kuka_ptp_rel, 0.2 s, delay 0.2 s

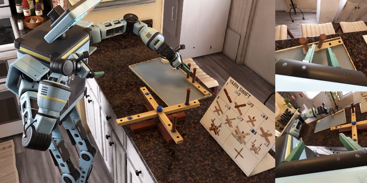R joints 74 50 -16 138 -69 71 34, 281 -115 410, 18 90 -40, 86 -35 -39, 110. L joints 104 65 -107 95 -135 55 73, 591 486 122, 66 31 -69, 41 -91 -2, 36. Torso joints 509. Base. Camera 982 -1272 1209, -31 75 -58, 92 39 1

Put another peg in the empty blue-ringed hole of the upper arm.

R: PTP_REL {A1 -0.06, A2 0.00, A3 0.00, A4 -0.08, A5 0.00, A6 0.02, A7 -0.11}
L: PTP_REL {A1 -1.47, A2 -1.63, A3 -0.11, A4 -2.77, A5 -0.78, A6 -1.06, A7 0.58}
